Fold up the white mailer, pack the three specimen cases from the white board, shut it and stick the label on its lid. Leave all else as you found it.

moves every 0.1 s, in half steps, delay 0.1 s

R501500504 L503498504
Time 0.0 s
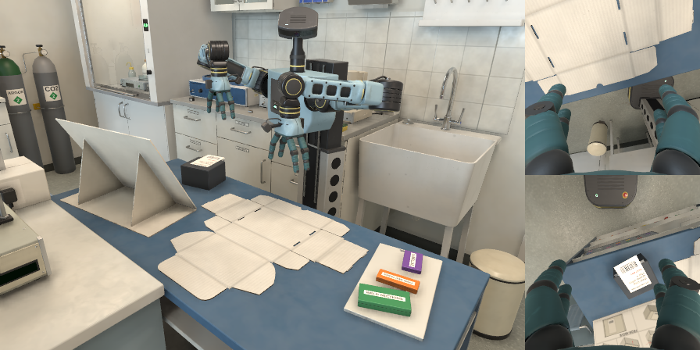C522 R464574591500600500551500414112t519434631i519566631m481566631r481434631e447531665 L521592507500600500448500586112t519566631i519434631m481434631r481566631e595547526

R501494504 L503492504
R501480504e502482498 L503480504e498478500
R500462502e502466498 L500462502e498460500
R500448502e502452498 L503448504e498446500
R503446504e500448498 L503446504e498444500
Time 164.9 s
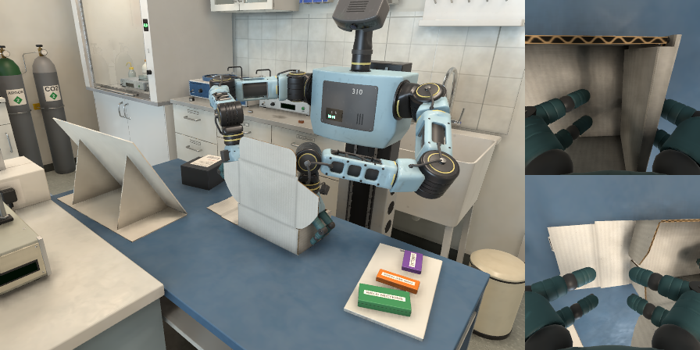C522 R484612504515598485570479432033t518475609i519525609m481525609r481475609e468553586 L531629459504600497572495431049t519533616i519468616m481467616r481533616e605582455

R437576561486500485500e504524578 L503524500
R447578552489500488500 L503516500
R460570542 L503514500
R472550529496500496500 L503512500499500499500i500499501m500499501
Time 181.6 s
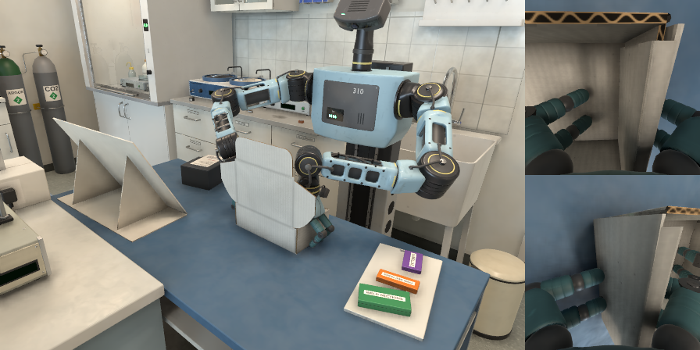C522 R497629491536587466563451440014t519485606i519515607m481515607r481485605e470564584 L531631459502600498572497431050t519533616i519466617m481467617r481533616e605582455

R494510505
R494506505i500494496m500493493 Li500496501
R494500505
R494494505
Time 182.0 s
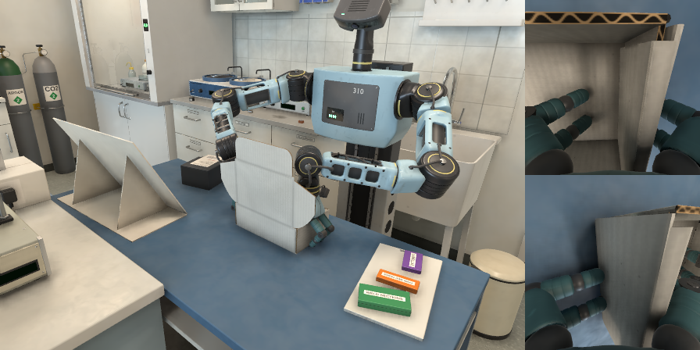C522 R497630491536587466564451441013t519485606i519514605m481514605r481486605e470564584 L531631459502600498572497431050t519533616i519466617m481466617r481533616e605582455

R496492504r500503499
R496490504i500494495m500494495r500507494
Rr500507494
R496492504m500494495 Lm500499500
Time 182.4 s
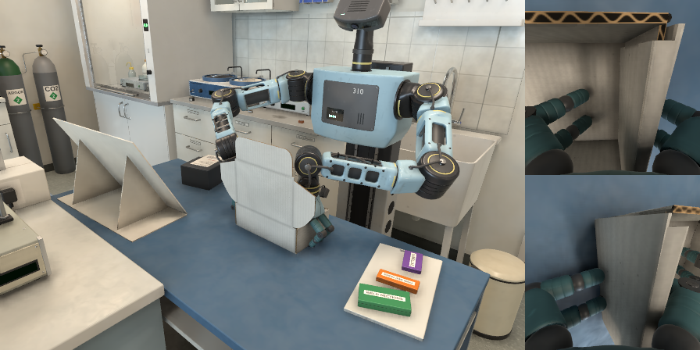C522 R497630491536587466564451441013t519485606i519514606m481514605r481485606e470564584 L530631459502600498572497431050t519533616i519466617m481467617r481533616e605582455

Rr500505496 Li500496501
hold
Ri500494495
R496494504500500500500
R497490503503500503500r500504498 Li500496501
R498486504507500507500t500501497
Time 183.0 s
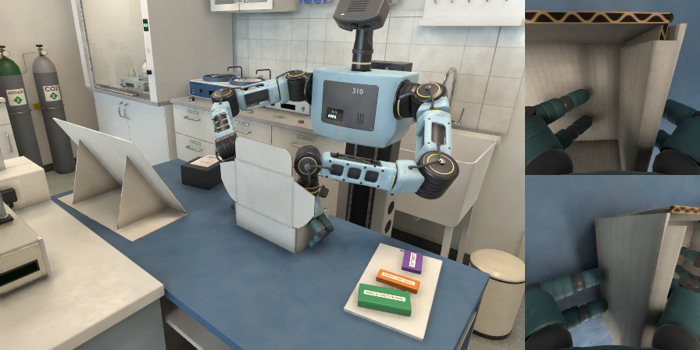C522 R497629492536587466563451440013t519485606i519514606m481514606r481487603e470564584 L530631459502600498572497430050t519533616i519467616m481467616r481533616e605582456

R498484504508500509500
R496484504507500510500 Lm500499501
R496490504501500504500t500502497
R496494504497500500500
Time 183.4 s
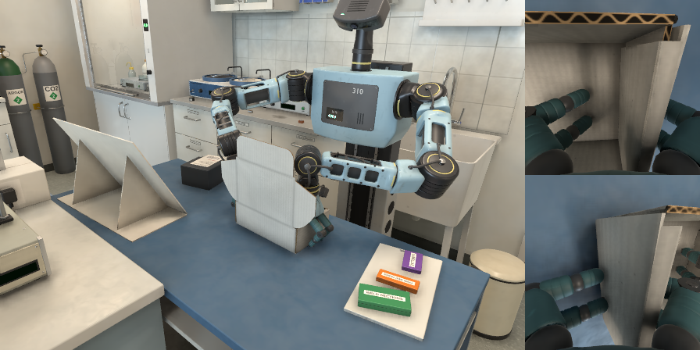C522 R497628492532590470565457438014t519484607i519514606m481514606r481488604e470562583 L530630460502600498572497430050t519533616i519467616m481467616r481533616e605582455

R496496504496500496500r500504498
hold
hold
Rr500503498
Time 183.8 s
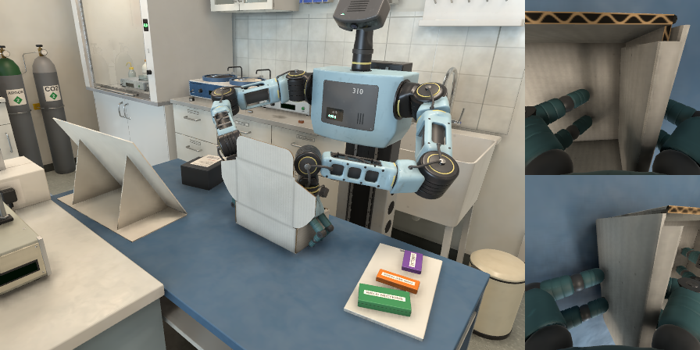C522 R497628492532590469565455438014t519484607i519514606m481514606r481488604e470563583 L530630460502600498572497430050t519533616i519467616m481467616r481533616e605582455

R501500501500500500500 L500500500500500500500
hold
hold
Ri500495495m500494495 L501500501i500497501
hold
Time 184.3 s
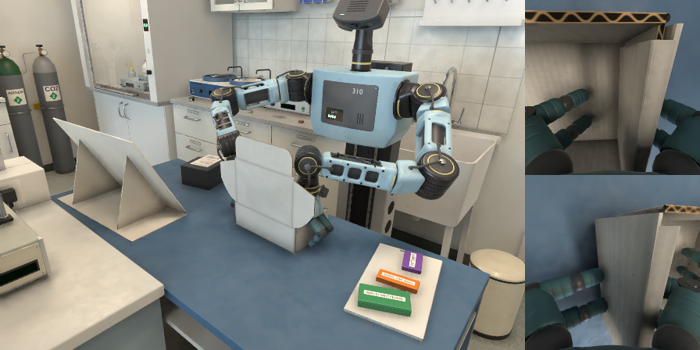C522 R497629492532590470565456438013t519484607i519513606m481514605r481487603e470563583 L530630459502600499572498430051t519533616i519466617m481466617r481533616e605582455

hold
R501494501 L506506500497500497500i500498500
R500492503497498497500 L508514500496500496500
R500490503 L510518499m500501499
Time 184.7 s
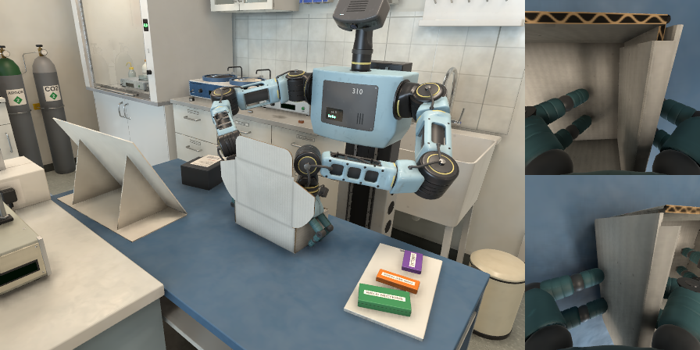C522 R497628492532590470565456438013t519484607i519513606m481513605r481487603e469562583 L530630459502600498572497430051t519533616i519466617m481466617r481533616e605582455

R500492503496498498500 L510518499496500496500i500498500
hold
Li500497501
hold
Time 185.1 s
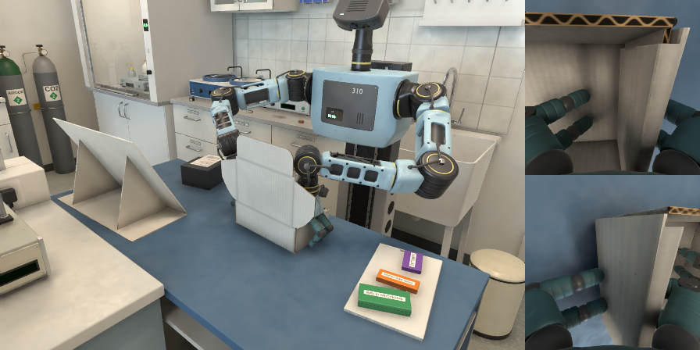C522 R497628492533589469565454439013t519484607i519514606m481514606r481487603e469563584 L530630460502600497572496430049t519533616i519468616m481468616r481533616e605582456

Lm500499501
Li500496502
hold
R503500500500500500500 L503500500500500500500m500498501
hold
Li500496502m500498501
Rm500495495 L501500501i500496502
hold
